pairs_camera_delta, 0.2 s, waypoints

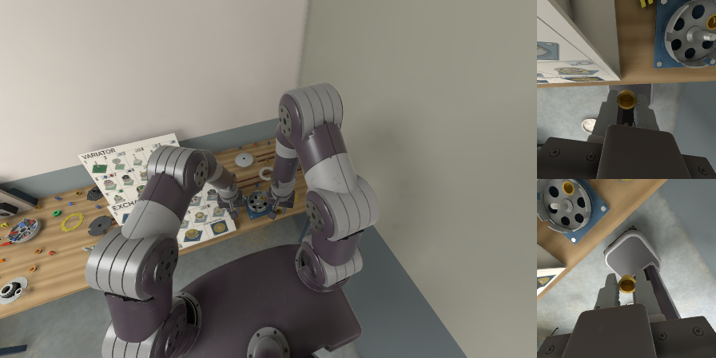R 44 121 759, 0 57 82, 98 15 -10, 24. L -148 136 821, -1 59 81, 99 -8 7, 24. Base. Camera 1754, 0 -57 -82

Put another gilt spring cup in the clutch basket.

R: position x=+0 y=+0 z=+0 grip=-12 | L: position x=+30 y=-25 z=+34 rotation rx=+0.9 ry=-2.2 rz=-4.0 grip=-13 | base forward=+0 left=+0 turn_left=+0.0
